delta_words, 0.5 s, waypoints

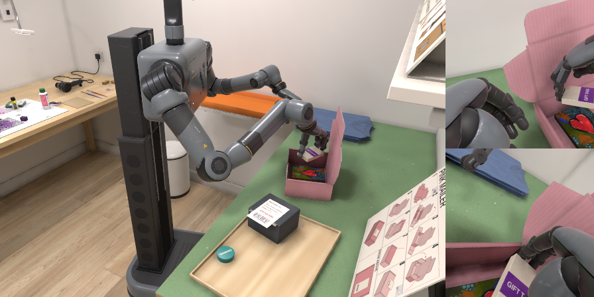R 340 625 1108, 0 100 0, 83 0 55, 86, tips 17 -8 123, 28 95 125, 6 94 124, -14 42 56. L 297 570 1274, -1 91 -42, -97 10 22, 26, tips 17 -25 124, 25 -68 125, 6 -68 125, -13 -40 67. Base. Camera 741, 0 49 87, 100 -1 0

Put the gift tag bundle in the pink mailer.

R left 1 down 68 away 2 close 15t500518503i500494501m500486499r500500500 L right 0 tipaway 0 close 1t500500500i500500500m500500500r500500500 B500500500
